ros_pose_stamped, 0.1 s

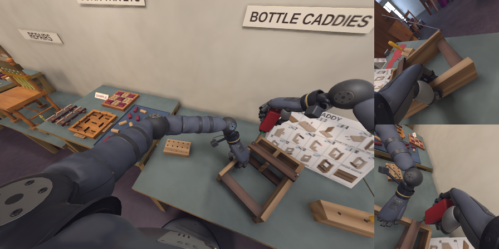R 573 -162 308, 4 5 -100, 61 79 6, 32, tips -5 22 121, 22 65 124, 6 73 125, -12 71 122, -27 68 109. L 478 -101 74, 4 -3 -100, 53 85 0, 13, tips 15 -32 124, 22 -59 125, 4 -60 126, -12 -60 121, -28 -60 109. Base. Head 20 47. Camera 126 26 672, 64 23 -73, 34 -94 0
right_pose: {position: {x: 0.5734, y: -0.1617, z: 0.3077}, orientation: {x: 0.320, y: 0.947, z: 0.030, w: 0.013}}
right_gripper: {position: 0.0320}
right_thumb: {thumb_x: -0.0052, thumb_y: 0.0221, thumb_z: 0.1212}
right_index: {index_x: 0.0223, index_y: 0.0653, index_z: 0.1240}
right_middle: {middle_x: 0.0058, middle_y: 0.0728, middle_z: 0.1249}
right_ring: {ring_x: -0.0121, ring_y: 0.0706, ring_z: 0.1218}
right_little: {little_x: -0.0274, little_y: 0.0683, little_z: 0.1094}
left_pose: {position: {x: 0.4779, y: -0.1012, z: 0.0741}, orientation: {x: 0.277, y: 0.961, z: -0.006, w: 0.024}}
left_gripper: {position: 0.0130}
left_thumb: {thumb_x: 0.0153, thumb_y: -0.0317, thumb_z: 0.1242}
left_index: {index_x: 0.0217, index_y: -0.0594, index_z: 0.1255}
left_middle: {middle_x: 0.0039, middle_y: -0.0601, middle_z: 0.1257}
left_ring: {ring_x: -0.0121, ring_y: -0.0605, ring_z: 0.1213}
left_little: {little_x: -0.0277, little_y: -0.0605, little_z: 0.1094}
base: {forward: 0.0000, left: 0.0000, turn_left: 0.000}
head: {pan: 0.346, tilt: 0.820}

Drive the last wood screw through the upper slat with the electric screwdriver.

right_pose: {position: {x: 0.5754, y: -0.1580, z: 0.3095}, orientation: {x: 0.320, y: 0.947, z: 0.029, w: 0.014}}
right_gripper: {position: 0.0167}
right_thumb: {thumb_x: 0.0092, thumb_y: 0.0552, thumb_z: 0.1121}
right_index: {index_x: 0.0212, index_y: 0.0497, index_z: 0.1181}
right_middle: {middle_x: 0.0043, middle_y: 0.0589, middle_z: 0.1200}
right_ring: {ring_x: -0.0113, ring_y: 0.0693, ring_z: 0.1220}
right_little: {little_x: -0.0273, little_y: 0.0688, little_z: 0.1094}
left_pose: {position: {x: 0.4777, y: -0.1007, z: 0.0743}, orientation: {x: 0.276, y: 0.961, z: -0.006, w: 0.025}}
left_gripper: {position: 0.0000}
left_thumb: {thumb_x: 0.0171, thumb_y: -0.0485, thumb_z: 0.1185}
left_index: {index_x: 0.0203, index_y: -0.0492, index_z: 0.1226}
left_middle: {middle_x: 0.0046, middle_y: -0.0547, middle_z: 0.1237}
left_ring: {ring_x: -0.0125, ring_y: -0.0584, ring_z: 0.1209}
left_little: {little_x: -0.0276, little_y: -0.0597, little_z: 0.1092}
